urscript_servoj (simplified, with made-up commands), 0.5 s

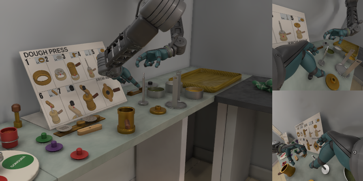R joints -53 46 -48 111 68 58 19, 98 -145 945, 56 70 -45, 78 -62 0, 80, tips 15 -1 124, 24 94 125, 7 94 125, -10 40 66. L joints 42 31 -99 87 124 -44 -49, 203 -16 898, -73 -16 -67, -14 99 -9, 73, tips 15 -3 124, 24 -90 125, 6 -90 125, -10 -40 66. Torso joints 556. Base. Camera 530 1165 1215, -27 -92 -28, -96 28 1
right: servoj([-0.9294, 0.8062, -0.8367, 1.9425, 1.1831, 1.0146, 0.3262])
right: rq_move(42)
right: set_thumb([0.015, -0.001, 0.124])
right: set_index([0.024, 0.094, 0.125])
right: set_middle([0.007, 0.094, 0.125])
right: set_ring([-0.010, 0.040, 0.066])
left: servoj([0.7385, 0.5408, -1.7320, 1.5208, 2.1573, -0.7740, -0.8482])
left: rq_move(62)
left: set_thumb([0.015, -0.003, 0.124])
left: set_index([0.024, -0.090, 0.125])
left: set_middle([0.006, -0.090, 0.125])
left: set_ring([-0.010, -0.040, 0.066])
set_torso([0.556])
set_base([0.000, 0.000, 0.0000])

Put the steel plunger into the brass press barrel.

right: servoj([-0.9346, 0.8157, -0.8435, 1.9094, 1.1640, 1.0457, 0.3720])
right: set_index([0.024, 0.095, 0.125])
right: set_middle([0.007, 0.095, 0.125])
left: servoj([0.6257, 0.3951, -1.7103, 1.3996, 2.2456, -0.6641, -0.6881])
left: set_thumb([0.016, -0.002, 0.124])
set_base([0.000, 0.000, 0.0001])
